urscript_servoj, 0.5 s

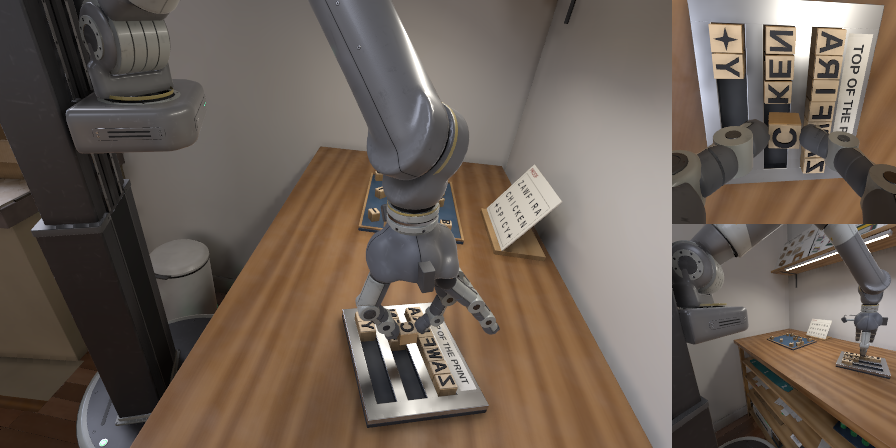R joints 47 48 -5 91 3 43 -69, 477 -464 85, 12 -1 -99, 99 -6 12, 22, tips 0 -24 176, 30 111 168, 0 22 178, -30 111 167. Torso joints 867. Base. Camera 282 -809 484, 19 83 -53, 98 -20 5
servoj([0.8160, 0.8400, -0.0848, 1.5937, 0.0590, 0.7453, -1.2023])
rq_move(218)
set_thumb([0.000, -0.024, 0.176])
set_index([0.030, 0.111, 0.168])
set_middle([0.000, 0.022, 0.178])
set_ring([-0.030, 0.111, 0.167])
set_torso([0.867])
set_base([0.000, 0.000, 0.0000])

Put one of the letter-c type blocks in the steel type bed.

servoj([0.8296, 0.8621, -0.0760, 1.5837, 0.0647, 0.7302, -1.2146])
rq_move(242)
set_thumb([0.000, -0.020, 0.175])
set_middle([0.000, 0.017, 0.176])
set_ring([-0.030, 0.112, 0.167])
set_base([0.000, 0.000, 0.0004])
